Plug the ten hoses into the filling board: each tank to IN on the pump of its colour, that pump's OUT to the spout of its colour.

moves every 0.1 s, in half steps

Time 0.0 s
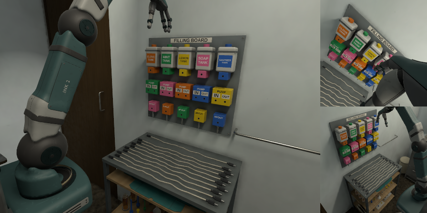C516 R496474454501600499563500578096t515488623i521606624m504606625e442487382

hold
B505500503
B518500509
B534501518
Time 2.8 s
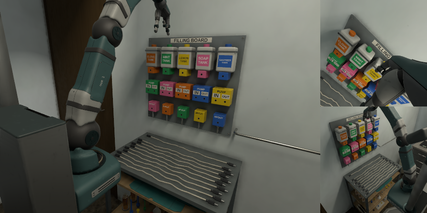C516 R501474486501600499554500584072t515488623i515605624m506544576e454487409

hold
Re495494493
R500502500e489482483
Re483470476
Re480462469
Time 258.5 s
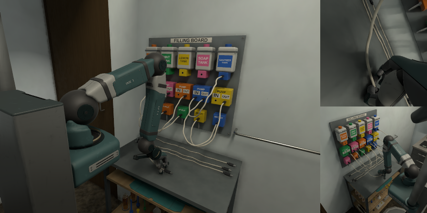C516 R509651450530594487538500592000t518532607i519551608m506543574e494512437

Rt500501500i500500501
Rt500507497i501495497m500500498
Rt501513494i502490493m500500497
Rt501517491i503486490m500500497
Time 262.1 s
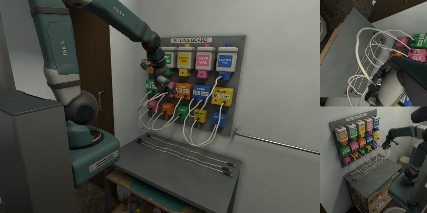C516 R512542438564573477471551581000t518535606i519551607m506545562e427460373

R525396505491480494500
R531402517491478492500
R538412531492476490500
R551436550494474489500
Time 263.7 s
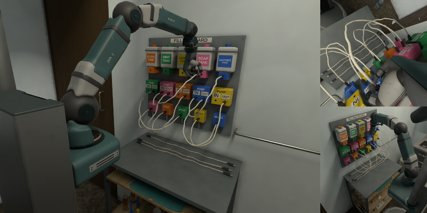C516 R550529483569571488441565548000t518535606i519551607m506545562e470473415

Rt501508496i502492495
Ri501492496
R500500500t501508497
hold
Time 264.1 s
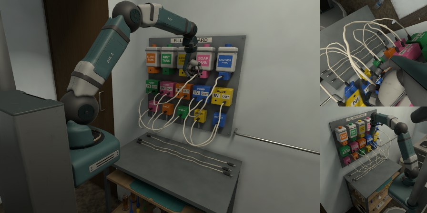C516 R550529482569571489441565548000t518535606i521551608m506545562e470473415

hold
Rt501508496i499492495
hold
hold
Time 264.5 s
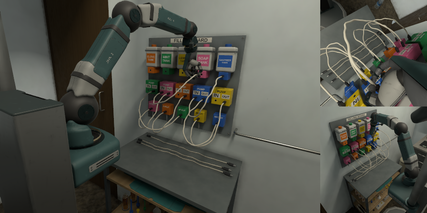C516 R550529482569571489441565548000t518535607i521551608m506545562e470473415

hold
hold
hold
R506496501508496490500
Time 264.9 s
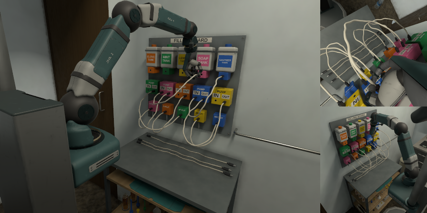C516 R550529482569571489441565548000t518535607i521551608m506545562e470473415

R512492503517494479500
R510492502514494483500t501509495i500491494
R505496503
R507502508t501508496i500492495
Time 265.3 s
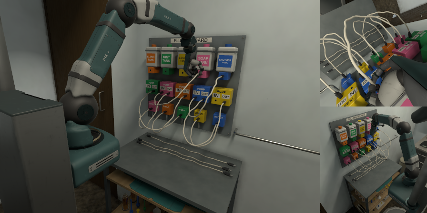C516 R553527483577564497446567552000t518535606i520551608m506545562e466470411

R506502510
R504500509
R504498509
R505500507
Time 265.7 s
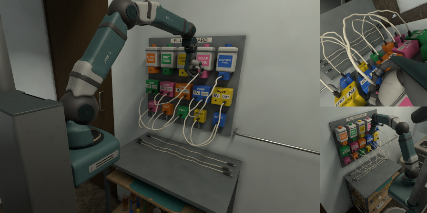C516 R554527485576564497446567552000t518535606i521551608m506545562e468471413

hold
Rt501509496
Rt501511495i501490494
R502502502498500502500t501513494i501488492
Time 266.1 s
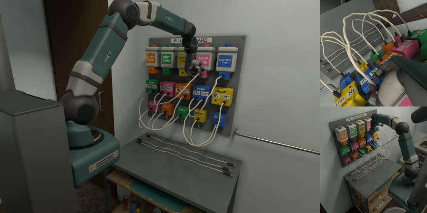C516 R554527485576564497446567552000t518535606i520551608m506545562e468471413

R499508506489502512500t501515493i502487491
R497512512481504521500t502516491i503485489
R504514517486504517500t502517491
R511510523
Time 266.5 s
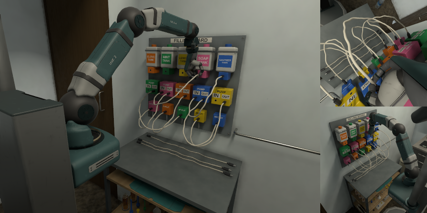C516 R553530487569571489440565547000t518535606i520550607m506545562e473476419

R514506521498500502500
R514506521
R517508524t501516492
R519510525
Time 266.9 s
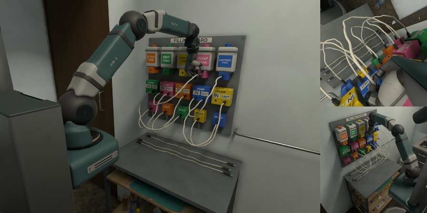C516 R553530488569572489440565547000t518535605i520550606m506545562e475479421

R519508525
R514506521
R511504523498498500500t501516493
R512504521
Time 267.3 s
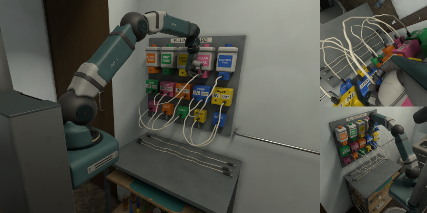C516 R554530489569571490440565546000t518535605i520550606m506545562e476480422

R507500516
R504498509498502502500
R501500504
R500500500
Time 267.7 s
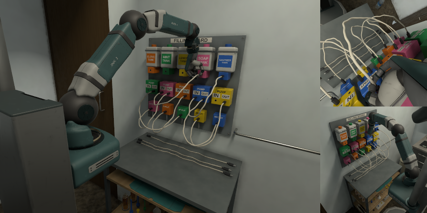C516 R554530488569571490440565546000t518535606i520550607m506545562e475478421

R502500500
hold
hold
R504500501
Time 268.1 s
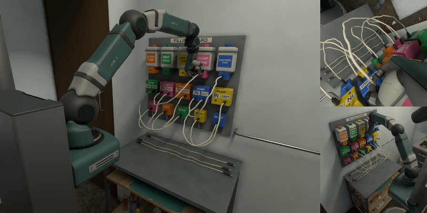C516 R554529488569571490440565546000t518535606i520551607m506545562e474478420

hold
R503502503500502500500t502515492i503487491m500500501
Rt501508496i501496496m500500504
Rt500501500i499507500m500499508
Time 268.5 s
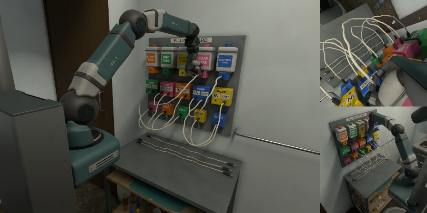C516 R554529488569571489440565547000t518535605i520552607m506545565e474478420

Rt500497501i499510501
R502500502i498511501
R500500502t499496501i499506501m500500502
Rt499499500i499502500m500500502
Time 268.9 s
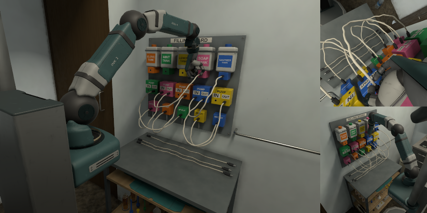C516 R554530489569571489440565547006t518532606i518562608m506544571e474478420

Ri500499500m500500502
R491494496500498500500t500501500m500500502
R475480491m500500502
R460460475500500500500m500500502
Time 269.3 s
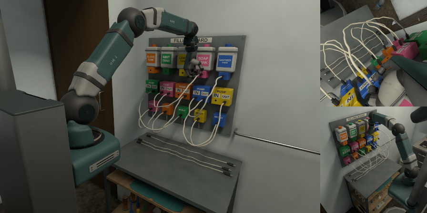C516 R552528488569571490440565546006t517532606i518562608m506544573e473476419

R455442451502506500500
R457436432504512501500
R464436419504518501500
R470448410503526503500
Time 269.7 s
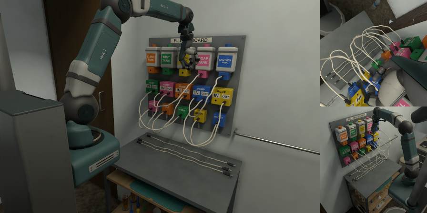C516 R542514473568572485445564554005t517532607i518562608m506543574e463467408

R477462405505532503500
R483480406507536504500
R488496412507536504500
R491508416507538504500
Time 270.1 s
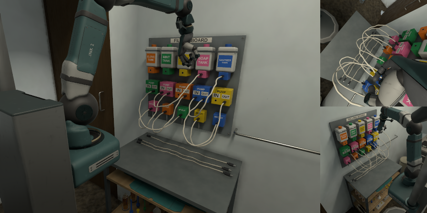C516 R538511453561574473459559569005t517532607i518562608m506543574e453461395

R495514419507538504500
R496514421507538504500
R496514423507538504500
R498516426507538504500
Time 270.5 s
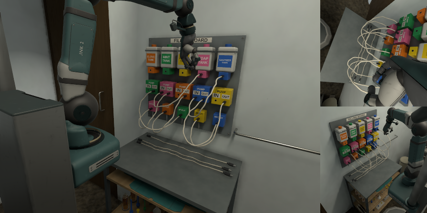C516 R537514437550577461479554581005t517532607i518562608m506543574e446459388

R501520429507536504500
R506530434508536502500
R511544439508538502500
R518560447508538500500
